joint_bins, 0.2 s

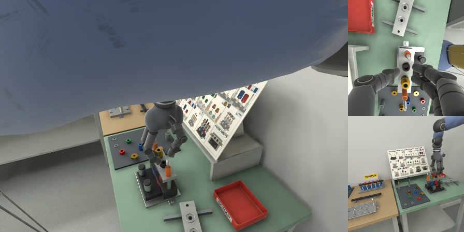R joints 122 55 -124 128 -73 12 -1, 581 -321 1002, -5 3 -100, -94 35 6, 26, tips 0 -25 176, 15 24 178, -15 23 177. Torso joints 706. Camera 285 -696 1435, 57 63 -53, 73 -68 -2

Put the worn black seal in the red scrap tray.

123 128 127 127 130 123 127 35 128 131 128 128 125 128 128 126 128 128
